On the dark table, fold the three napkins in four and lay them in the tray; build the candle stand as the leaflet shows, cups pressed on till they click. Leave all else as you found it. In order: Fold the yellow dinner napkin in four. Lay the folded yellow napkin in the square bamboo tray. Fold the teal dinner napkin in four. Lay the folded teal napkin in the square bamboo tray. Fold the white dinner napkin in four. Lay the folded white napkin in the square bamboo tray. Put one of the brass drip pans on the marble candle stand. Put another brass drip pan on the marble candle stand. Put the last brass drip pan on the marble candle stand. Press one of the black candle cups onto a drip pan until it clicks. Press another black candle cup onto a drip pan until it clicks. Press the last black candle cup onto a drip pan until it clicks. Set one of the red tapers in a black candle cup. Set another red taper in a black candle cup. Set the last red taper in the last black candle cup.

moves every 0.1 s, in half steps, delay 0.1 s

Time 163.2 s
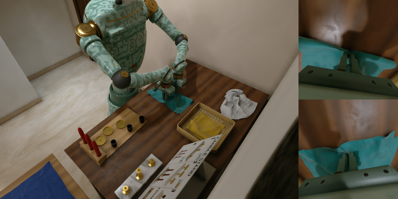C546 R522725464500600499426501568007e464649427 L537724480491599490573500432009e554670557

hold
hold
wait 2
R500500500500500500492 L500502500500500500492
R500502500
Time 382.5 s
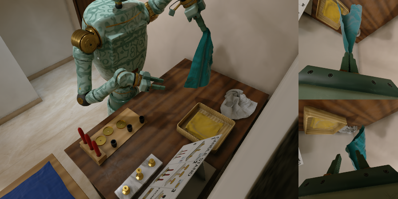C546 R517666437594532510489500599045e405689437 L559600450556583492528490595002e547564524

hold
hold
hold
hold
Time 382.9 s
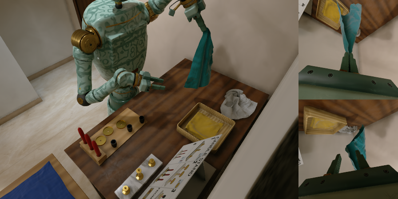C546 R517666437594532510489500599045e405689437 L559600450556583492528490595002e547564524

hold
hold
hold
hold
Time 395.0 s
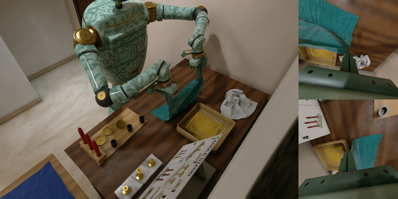C546 R525682413523596486429527565002e446654402 L571681466522596484567497574002e576619545

R512516489 L512516489497500497500
R506506497 L504506496
R501500499
hold
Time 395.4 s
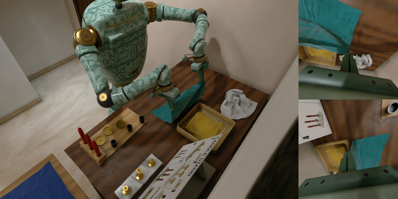C546 R527686411525595484430529565002e447658405 L574684464523596483567497574002e576623544

hold
hold
R494490505 L494490505500498503500
R487480512501500501500 L487478512500492506500
R475462523504500504500 L475462520502486511500
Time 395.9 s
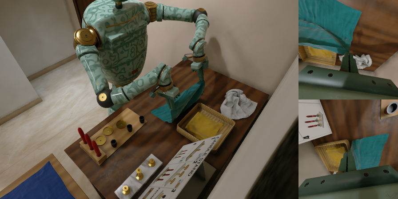C546 R526685412525596484430529565002e446658405 L573683464522596483566498575002e576622544

R466448531505500506500 L466448528506480516500
R462442535507500507500 L459442535508476520500
R460440536508500509500 L457440536508474520500
R459438538509498510500 L456438538508472517500
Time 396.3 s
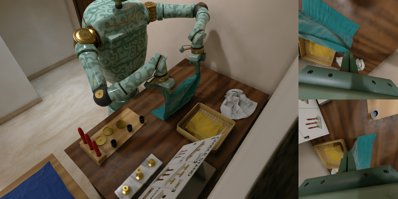C546 R519674418521597488429524566002e445650399 L565672471513599489553502585002e576615546

R457438539509498510500e500432476 L457438539506472516500
R456438540509500510500e501432480 L457438539506470513500
R457438542509500510500e502430485 L457440539508470512500
R459438541509500510500 L456440538508470512500
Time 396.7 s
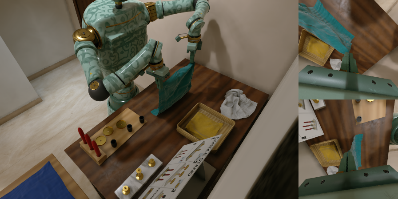C546 R510661427514599494428515567002e445635394 L557659479504600496533502594002e576604550

R459438541508498509500 L456438538507470510500
R456438540508498509500 L454438539507472507500
R456440540508500509500 L456440540508472506500
R457442539507500507500 L459442538508472506500
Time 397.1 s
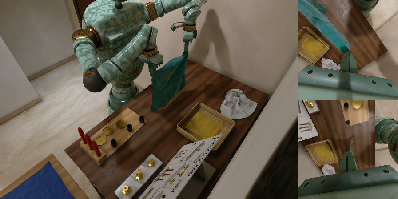C546 R501648435508600499427507568002e444620391 L548646487499600501512499599002e573593555

R463444537507500507500 L462446535507474507500
R472458528 L470460527505482506500
R482474519503500503500e494466503 L481474518504488504500
R490488509e493478501 L490488507
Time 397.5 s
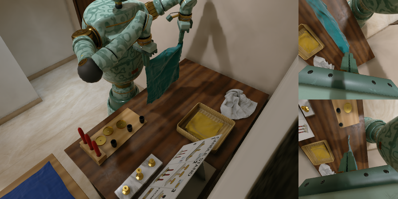C546 R494638442505600502427502568002e443608392 L541637494494600505496495600002e569584559

R497496503501498501500
L499500501
hold
hold
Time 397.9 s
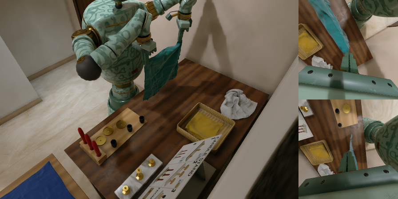C546 R493638442504600503426500568002e442605392 L540636494493600506495494600002e569583560

hold
hold
L500498500
hold
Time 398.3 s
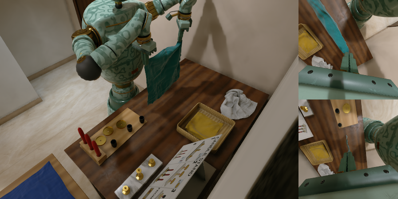C546 R493638442504600503426500568002e442605392 L540636494494600505495494600002e569583560

hold
hold
hold
hold
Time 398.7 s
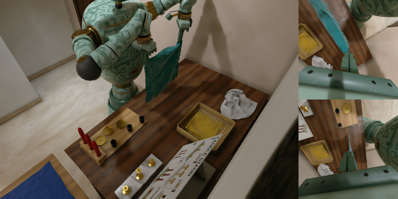C546 R493638442504600503426500568002e442605392 L540636494494600505495494600002e568583560

hold
hold
hold
hold
